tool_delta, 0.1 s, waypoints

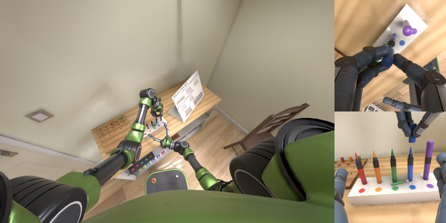R -74 807 347, -59 0 81, 81 0 59, 126, tips 0 -75 145, 12 74 147, -12 74 147. L -86 762 456, -12 99 5, 94 13 -31, 1, tips 0 10 144, 12 -11 146, -12 -6 145. Base. Camera 939, 0 84 54, 100 0 0

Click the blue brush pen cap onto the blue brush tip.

R500500500t500500500m500500500 L497499515500500499499t500484492i500518491m500507497 B500500500
